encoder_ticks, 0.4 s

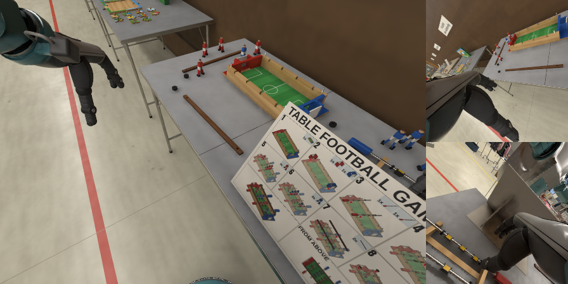R joints 87 72 -86 78 119 -102 -122, 393 -446 151, 1 1 -100, -64 77 0, 62, tips 15 8 125, 21 86 126, 4 85 125. L joints 86 59 -49 131 70 -102 61, 447 244 319, -2 0 -100, -100 0 2, 96, tips 15 12 123, 21 -106 124, 4 -106 125. Torso joints 270. Base. Camera 158 6 560, 63 5 -77, 8 -100 0
3037,2868,1072,2939,3403,882,656,62,15,8,125,21,86,126,4,85,125,3021,2717,1488,3540,2844,885,2746,96,15,12,123,21,-106,124,4,-106,125,270,0,0,2048

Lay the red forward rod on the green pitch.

3037,2868,1072,2938,3403,882,656,63,15,7,125,21,86,126,4,85,125,3022,2717,1488,3540,2845,885,2746,96,15,12,123,21,-106,124,4,-106,125,270,-8,-6,2048
